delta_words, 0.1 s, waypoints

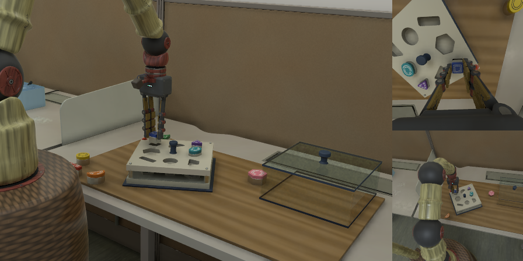R -110 450 1364, 0 100 0, -83 0 56, 29. Base. Camera 564, 1 31 95, 100 -4 0

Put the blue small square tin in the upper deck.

R down 8 close 7 B501499500
